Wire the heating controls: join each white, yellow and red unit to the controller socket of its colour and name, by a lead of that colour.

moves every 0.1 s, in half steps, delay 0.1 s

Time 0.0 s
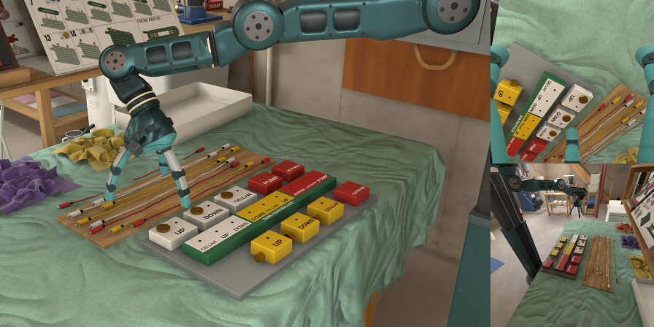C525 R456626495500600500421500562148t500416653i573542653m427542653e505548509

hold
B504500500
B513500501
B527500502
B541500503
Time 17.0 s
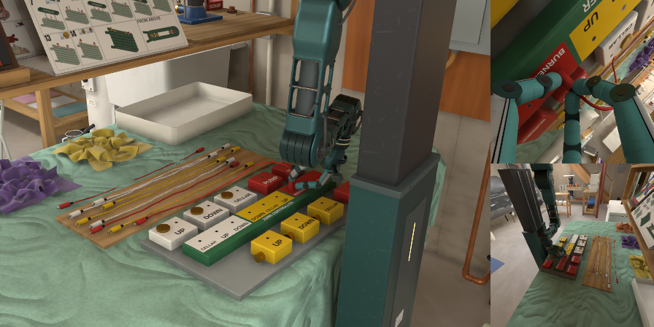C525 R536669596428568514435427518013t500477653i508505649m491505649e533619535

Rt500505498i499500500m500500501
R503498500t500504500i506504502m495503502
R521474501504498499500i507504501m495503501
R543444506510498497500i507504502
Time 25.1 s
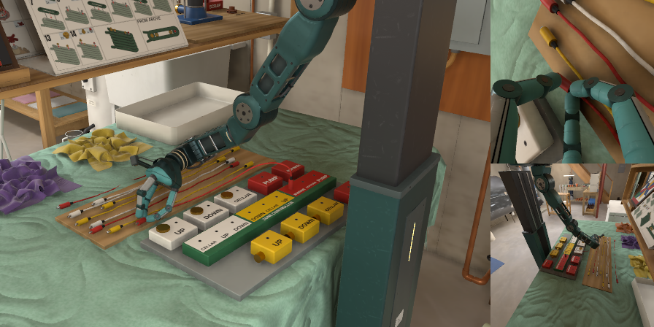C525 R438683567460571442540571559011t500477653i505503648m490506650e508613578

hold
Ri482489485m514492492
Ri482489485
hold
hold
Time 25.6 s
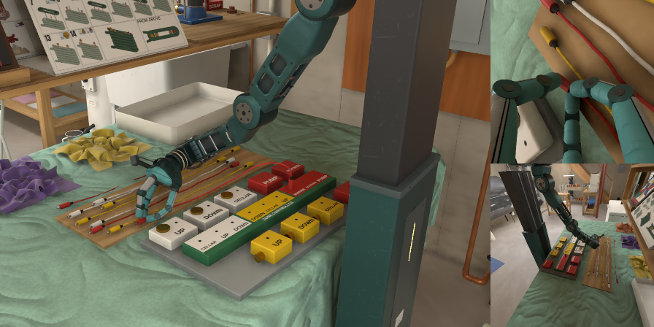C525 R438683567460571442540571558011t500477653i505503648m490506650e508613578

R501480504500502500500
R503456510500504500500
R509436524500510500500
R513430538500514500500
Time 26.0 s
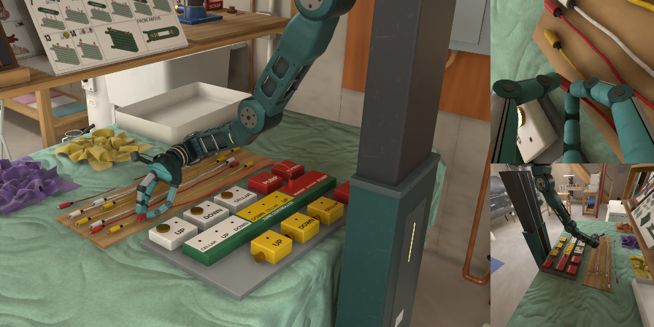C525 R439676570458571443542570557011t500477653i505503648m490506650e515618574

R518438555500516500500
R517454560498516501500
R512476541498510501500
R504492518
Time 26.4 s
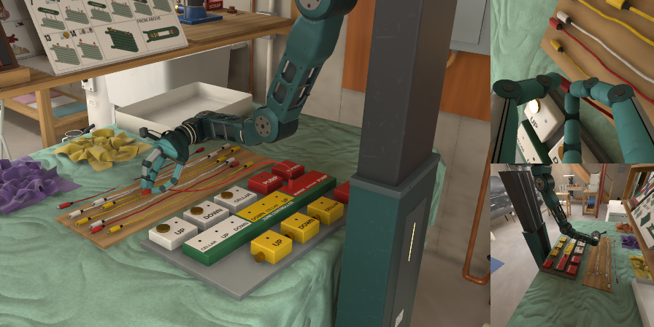C525 R442666580453571447548571552011t500477653i505503648m490506650e521620573

hold
R499500498
hold
hold
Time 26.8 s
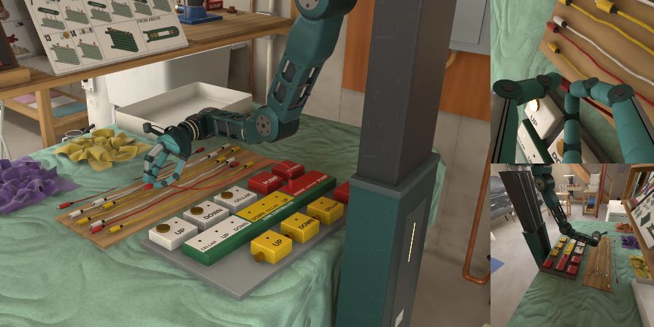C525 R442666580452571448548571552011t500477653i505503648m490506650e521620573

Rt500504500
hold
hold
hold
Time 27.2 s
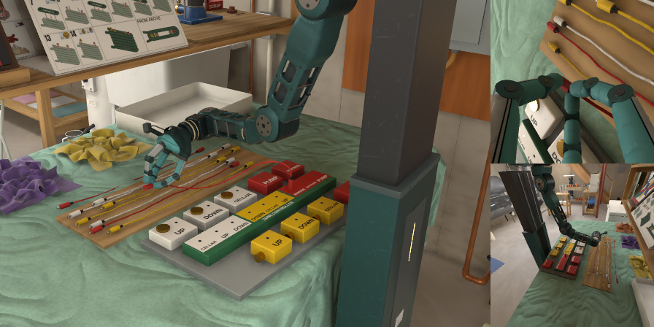C525 R442666581452571448548571552009t500480652i505503648m490506650e521620573

hold
hold
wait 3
R531490516518506496500
R561480536535512493500
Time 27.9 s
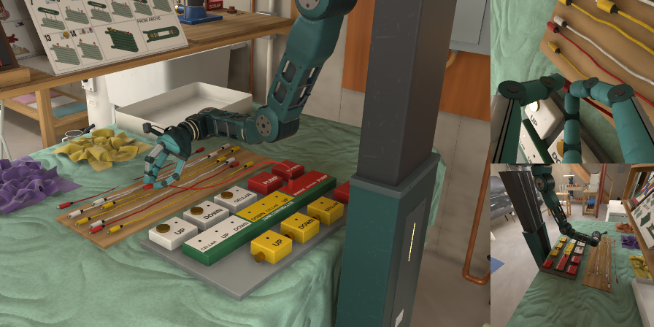C525 R444665582452573451549568555008t500480653i505503648m490506650e523621571

R584476545544518485500
R591476548544524478500
R595478552540530473500
R593482556535536470500
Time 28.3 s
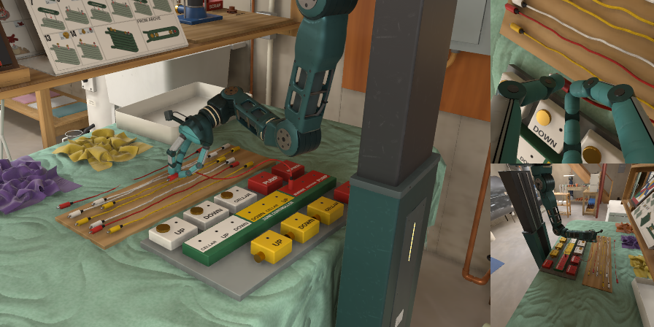C525 R463661593459590484566542562008t500480653i505503648m490506650e536625559

R592482558528540468500
R592482555524542466500
R592482555520544467500
R590484556517546466500
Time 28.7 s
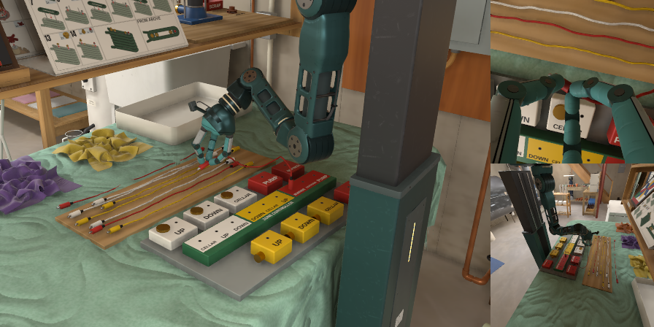C525 R485657606483598512591511540008t500480653i505503648m490506651e540626553

R587486556512548467500
R585488555510550467500
R580488556505550468500
R578490553502550468500
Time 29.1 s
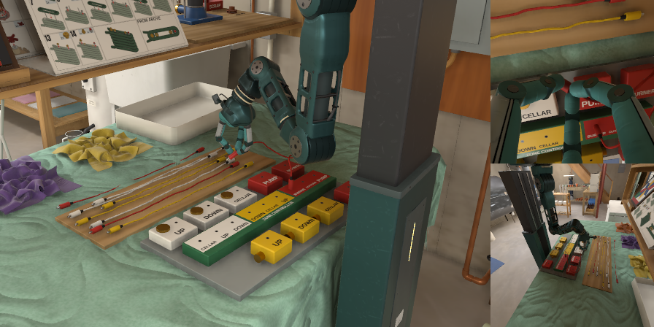C525 R502654616507598518599491511008t500480653i505503648m490506651e540625554

R574494551501550469500
R571498548498550468500
R567500546494548467500
R563504544490548467500
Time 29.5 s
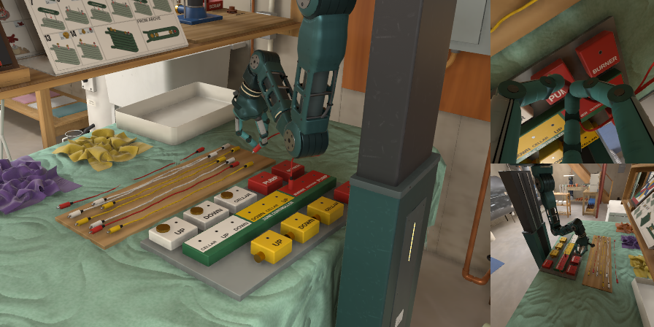C525 R518654626534594509592469476008t500480653i505503648m490506651e537624563

R555508541485546466500
R551512536481542464500
R542520531476538463500
R535528528473534463500
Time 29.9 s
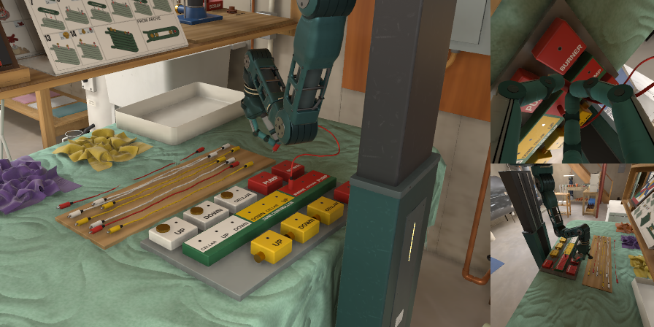C525 R529656632555581482570443457008t500480653i505503648m490506651e532621577

R525540521473524463500
R517548515471516464500
R508536507479508476500
hold
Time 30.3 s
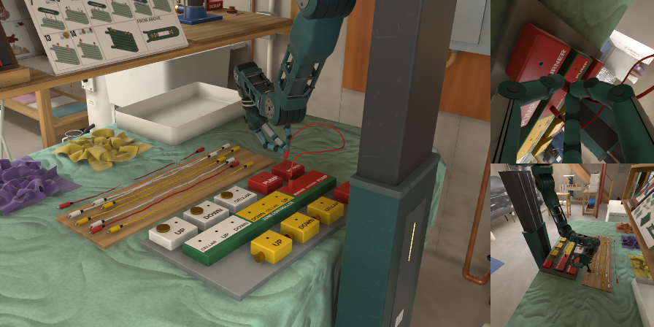C525 R534663635569560459547420462008t500480653i505503648m490506651e526614591

hold
hold
hold
hold
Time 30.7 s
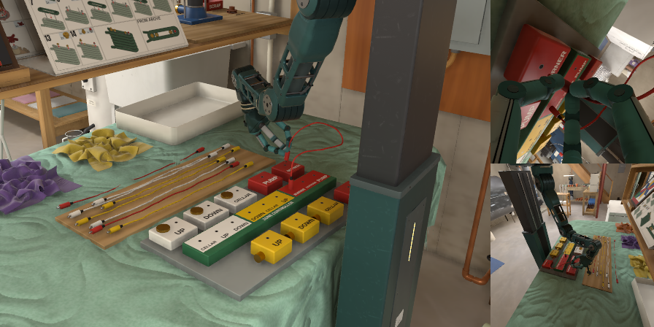C525 R534663635569560459547420462008t500480653i505503648m490506651e526614590

hold
hold
hold
hold
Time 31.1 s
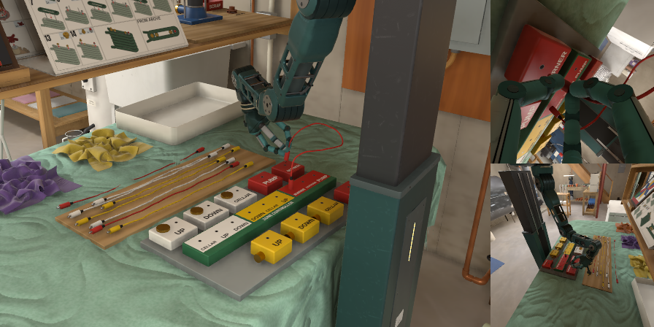C525 R534664635569560460547420462008t500480653i505503648m490506651e526614590

hold
hold
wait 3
R499504506498500501500
R499508508495500504500
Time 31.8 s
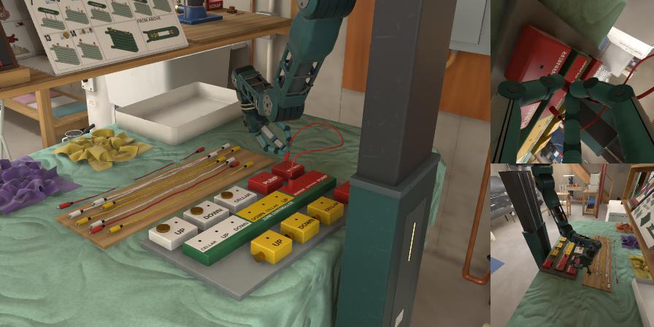C525 R534664636569560459548420463008t500480653i505503648m490506651e526613591

R501508507
R501510502
R503510495
R503510490
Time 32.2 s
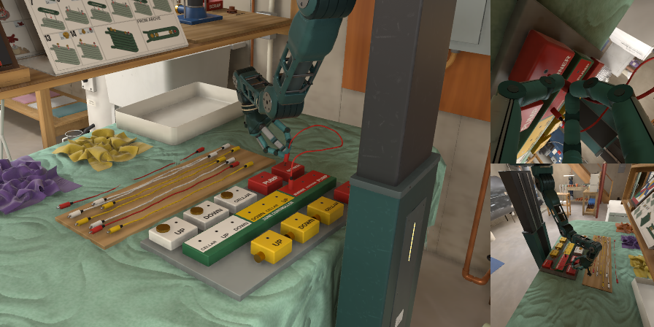C525 R534666636568560458549420464008t500480653i505503648m490506651e526613592

R501508494
R496508501
R491510505
R488512507
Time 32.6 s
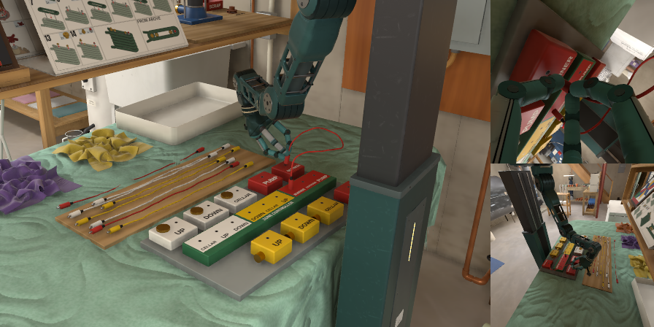C525 R533667636568560458549420464009t500480653i505503648m490506651e526613592

hold
R494510499
hold
hold
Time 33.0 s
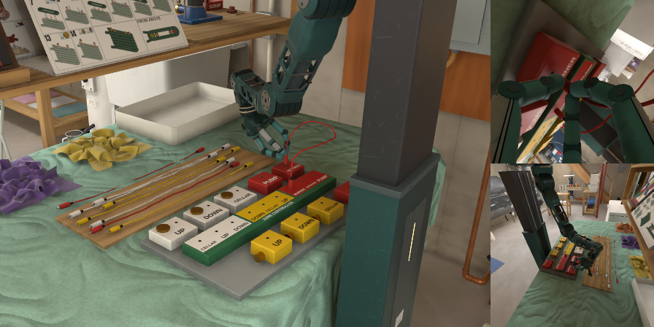C525 R532667637568560458548420464009t500480653i505503648m489506651e525612593

Rt500501500i494496496m503498499
Ri513508506m494504502
R500510497500500500500i516509506m493504502
Ri517510506m493504502
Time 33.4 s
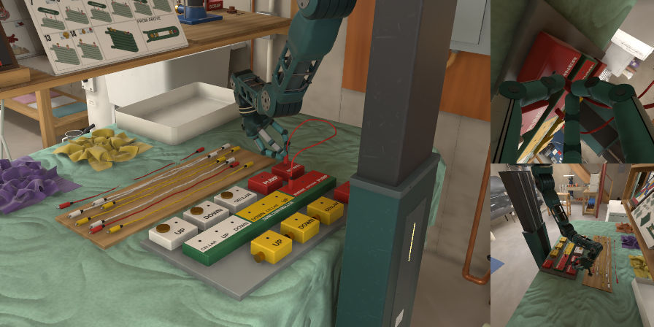C525 R532668636568560458548420464020t500481652i516509653m484509652e525612593

R502500499i506503502m497502501
R500498497503496510500i498499500m501500500
R499496496505488522500i495497499
R498496497503490520500
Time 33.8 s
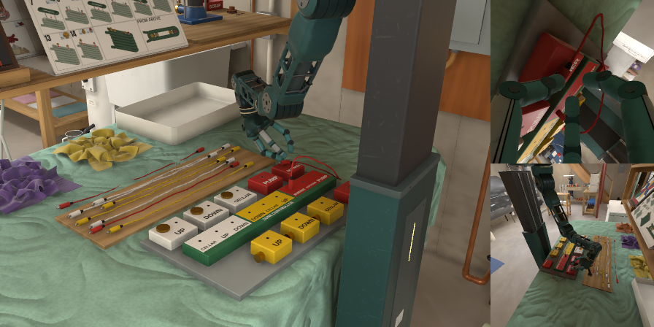C525 R532668636564567463558426465022t500481653i517510653m484509653e527614590

Ri498499499
hold
hold
hold
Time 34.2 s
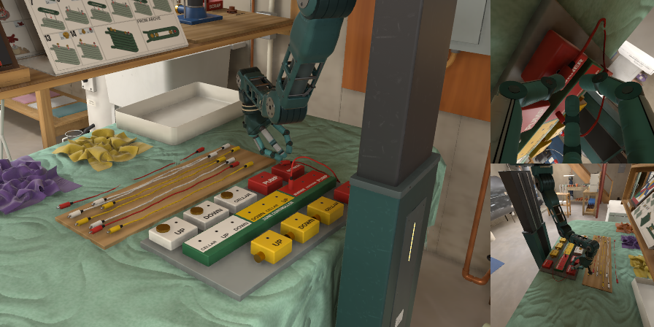C525 R531668636563568463559427465020t500481653i516509652m484509653e528615589

hold
Rt500495500i486492495m514492495
Ri481489489m519489489
Ri482489488m518489488
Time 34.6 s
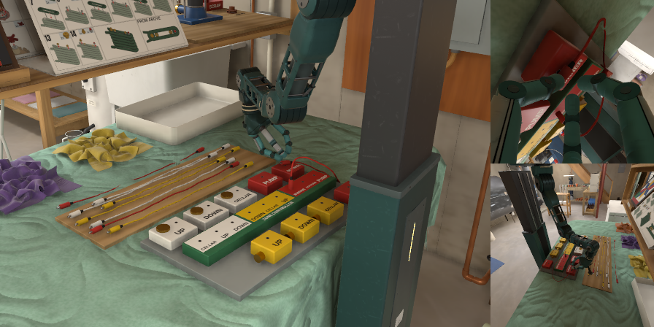C525 R532668636563568463559427465009t500478653i507504649m493504649e528615589

R500500500500498500500i486492489m514492489
Ri487493490m513492490
hold
Ri487493490m513493490
hold
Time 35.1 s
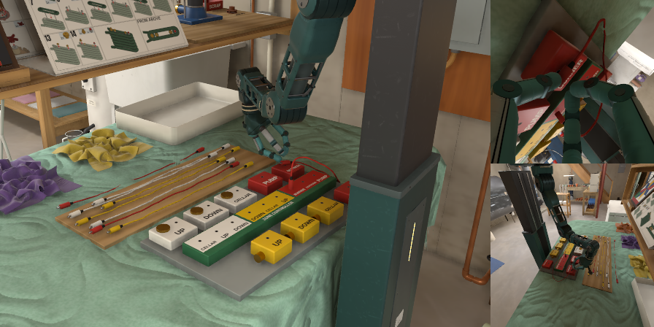C525 R532668636563568464559427466008t500476653i505503647m494503647e528615589

hold
R502508499
R502516499
R503520498
R502516499
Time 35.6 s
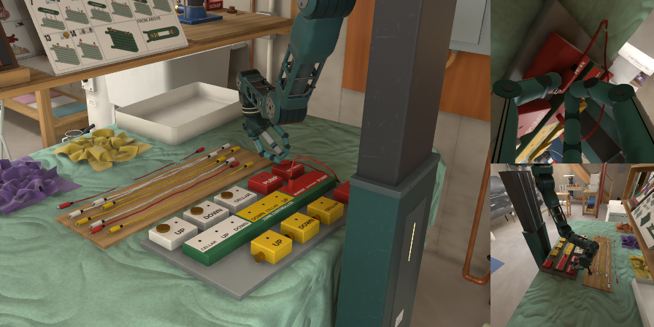C525 R532671636563568464559427466006t500479652i505503647m494503647e528615589

R502510499
Rt500496501
Rt500493502
Rt500489503
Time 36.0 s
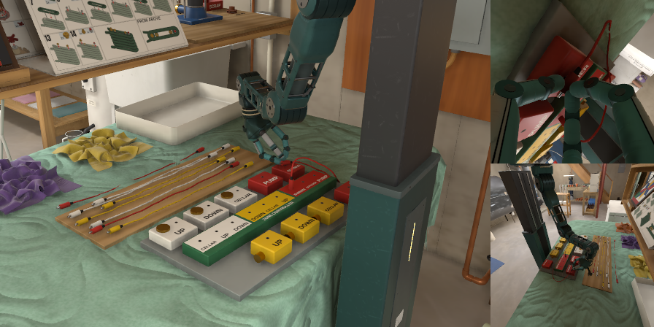C525 R532671636563569464559427466005t500481650i505503647m494503647e528615589

Rt500487504
Rt500485505
Rt500483505
R502510499t500482506
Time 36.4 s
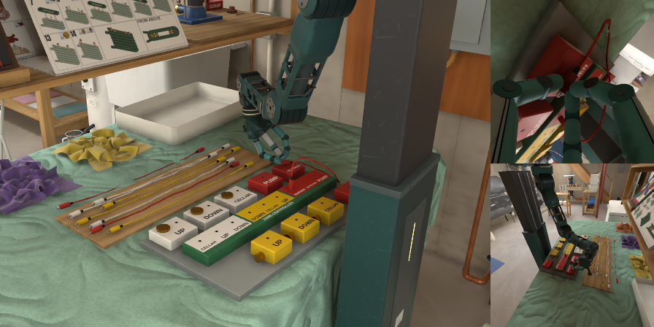C525 R532671636563569464559427466006t500479651i505503647m494503647e528615589

R502516499t500482506
Rt500480506
Rt500478507
Rt500474507
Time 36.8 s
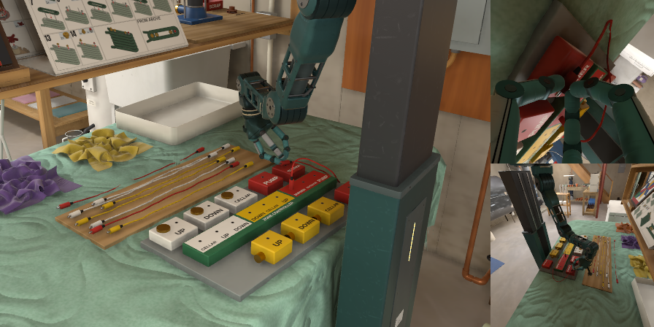C525 R532671636563569464559427465005t500481651i505503647m494503647e528615589

Rt500472506
Rt500469506
Rt500468505
R503516500t500467505
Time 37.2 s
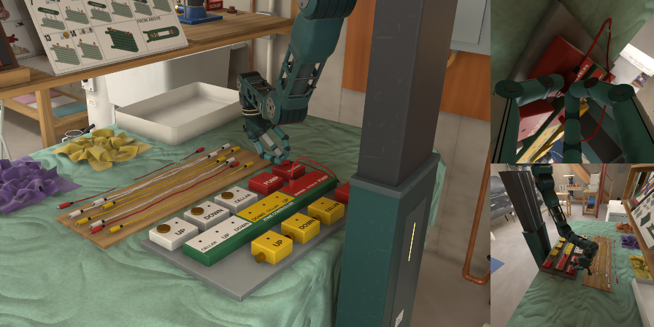C525 R532671635563569464559427465006t500479651i505503647m494503647e528615589

R501520502
R501522502t500468505
hold
Rt500465506
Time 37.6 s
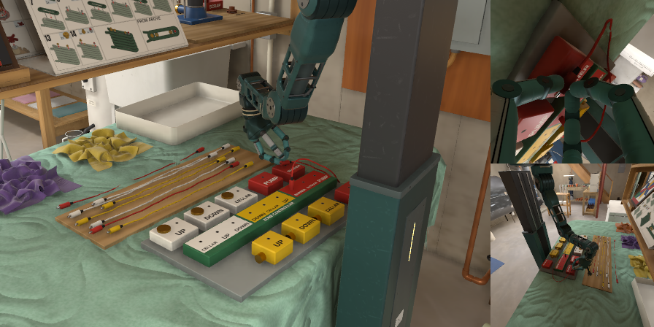C525 R532672635563569464560427465005t500480649i505503647m494503647e528615589

Rt500464507
Rt500466507
Rt500467508
Rt500469508
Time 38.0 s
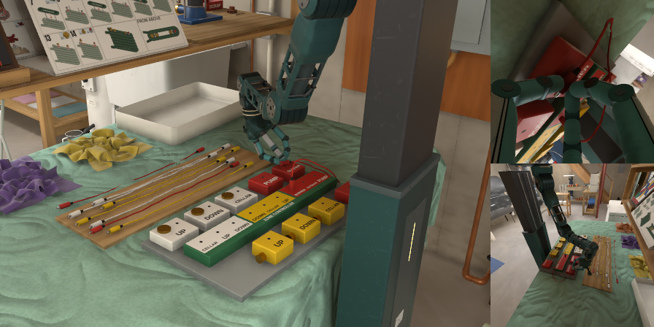C525 R532672635563569464560428466005t500480649i505503647m494503647e528615589

R502514503t500470508
R498502504
R497496505t500470508
hold
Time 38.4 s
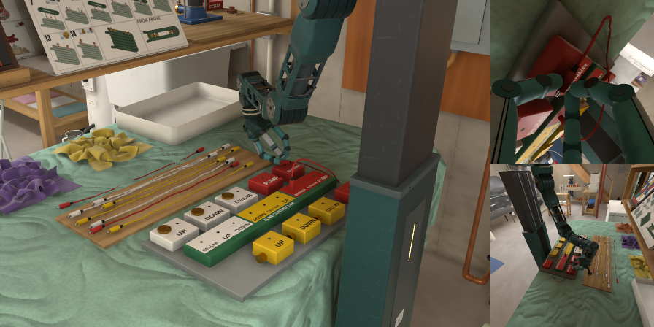C525 R532670635563568463559427466009t500475653i505503647m494503647e528615589

Rt500476505
Rt500481504
R498508507t500485502
Rt500489501
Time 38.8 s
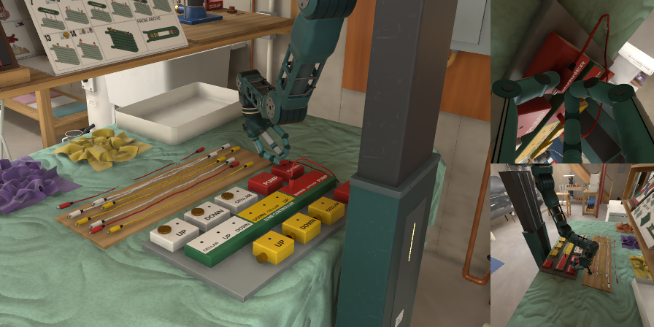C525 R532670635563568464559427466009t500475653i505503647m494503647e528615589

Rt500493500
Rt500496499
Rt500498500
R498502501t500500501
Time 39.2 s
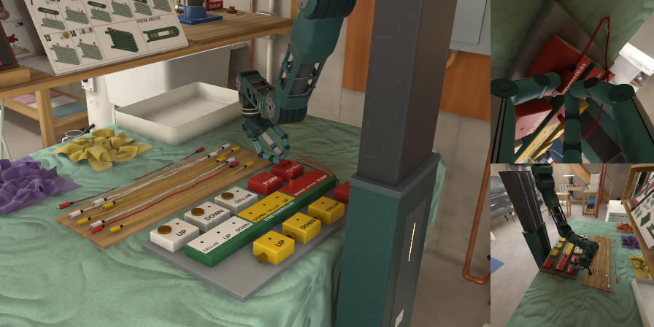C525 R532670636563568464559427466008t500476650i505503647m494503647e528615589

Rt500502502
R500500500t500504503
Rt500504503
hold
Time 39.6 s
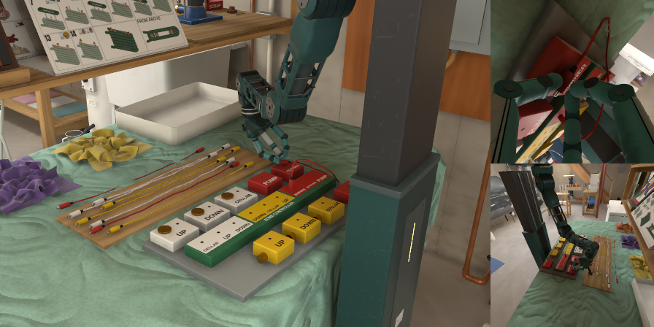C525 R531670636563568464559427466005t500480654i505503647m494503647e528615589

R500496500t500498500
R500488500
R500482500t500497498
R500478500t500498499
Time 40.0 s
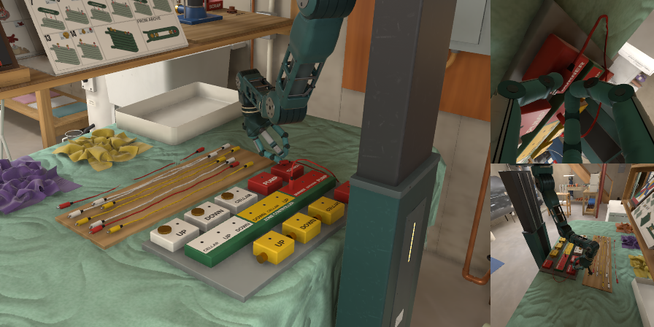C525 R531668636563568464559427466007t500477653i505503647m494503647e528615589

R500478500
R500478500
R500482500
R500490500
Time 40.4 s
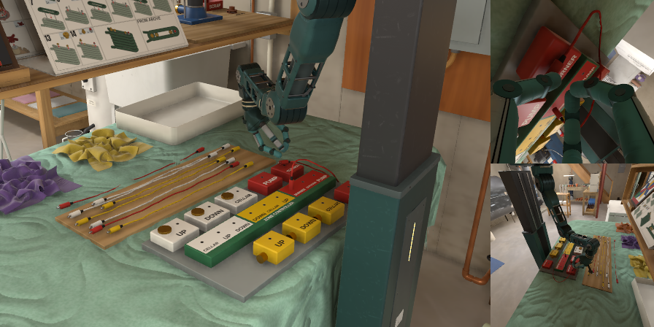C525 R532664636563569464559427466008t500476653i505503647m494503647e528615589

hold
hold
R500500500t500503500i501500500m500500499
Rt500502499i510506505m490505505
Rt500505498i506503503m494503503
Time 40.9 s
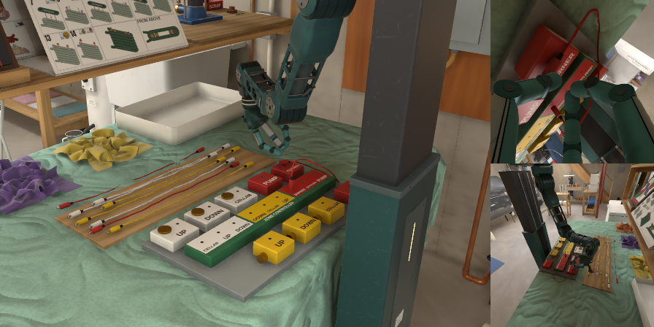C525 R532663636563568464559427466010t500478653i508504648m492504648e528615589

R500502500t500501500i509505504m491505504
R500510500t500504499i501500500m499500500
R500520503t500507498i494496497m506496497
R500524503t500512494i486492492m514492492
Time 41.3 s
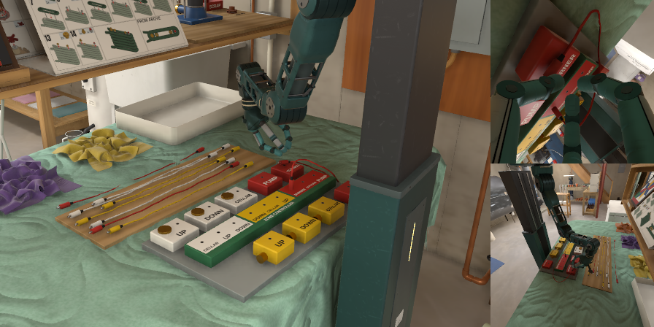C525 R531666636563568464559427466010t500484650i510506649m490506649e528615589

R500522503t500509495i488493493m512493493
R498514501t500495503i508505504m492505504
R500506500
hold
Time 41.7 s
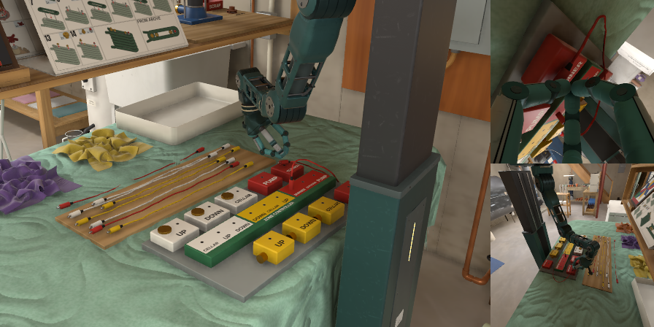C525 R531668637563568464559427466012t500484651i511507650m488507650e528615590

hold
R500500500t500494501i491495500m509495500
Ri482489488m518489488
Rt500496500i481489488m519489488
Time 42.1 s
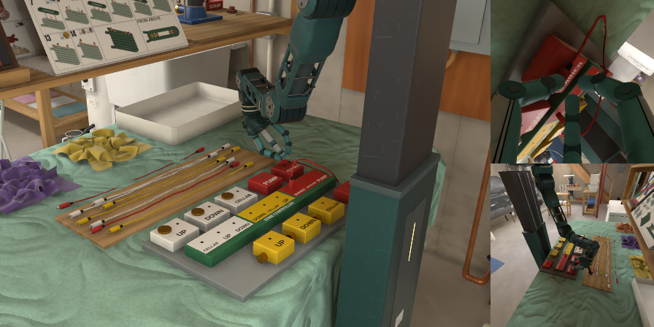C525 R531669637563568464559427466011t500478653i508505651m492505651e528615589

Ri486492489m514492489
Ri487493490m513492490
hold
hold
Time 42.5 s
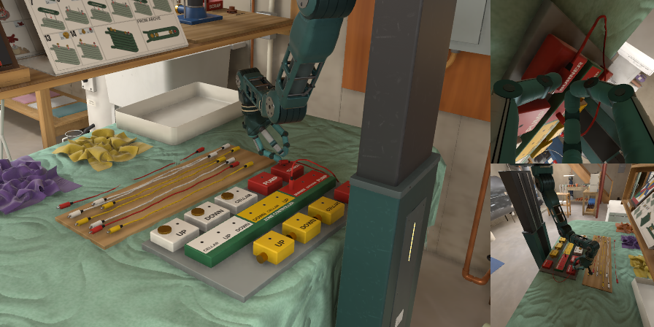C525 R531669637563568464559427466007t500477652i505503647m494503647e528615589

hold
hold
R502506496
R503512495
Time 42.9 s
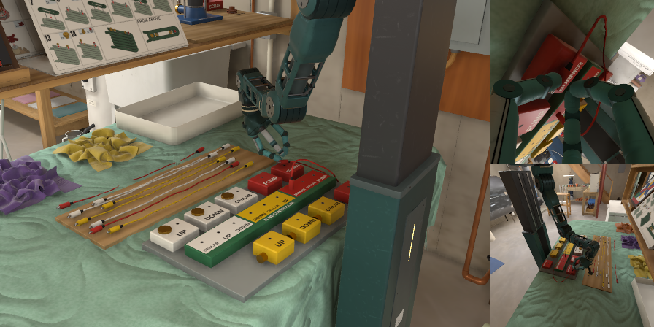C525 R532669636563568464559427466007t500477652i505503647m494503647e528615589

R503518495
R503518498
R502512499t500498501
Rt500494502
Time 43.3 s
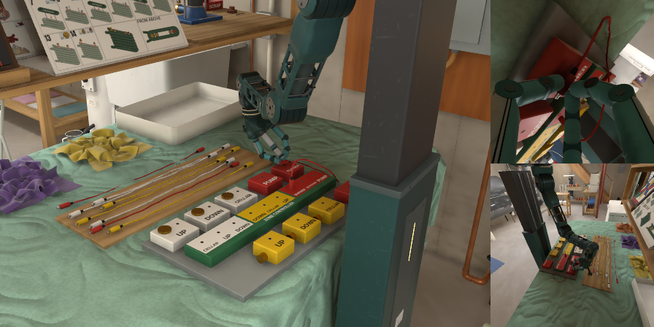C525 R532672636563569464559427466004t500482650i505503647m494503647e528615589

Rt500489503
Rt500485504
Rt500481505
Rt500479506
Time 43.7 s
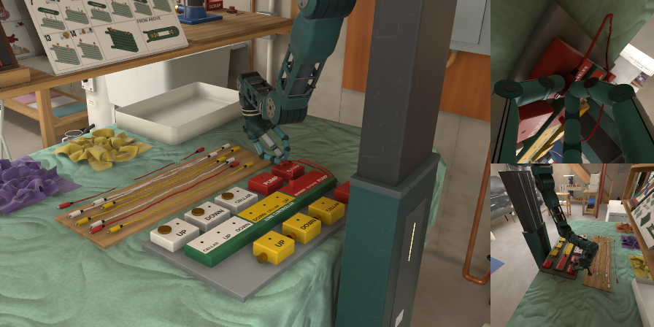C525 R532671636563569464559427466005t500480650i505503647m494503647e528615589

R500508500t500477506
R500514500t500476506
R502518499t500475507
Rt500474507
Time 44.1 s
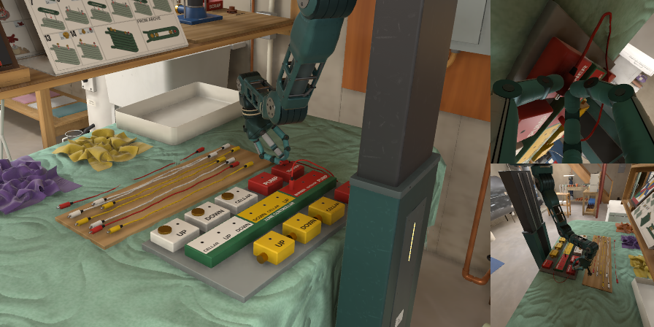C525 R532671636563569464560427465005t500480650i505503647m494503647e528615589

Rt500472508
R503516500t500470507
Rt500468507
Rt500465506
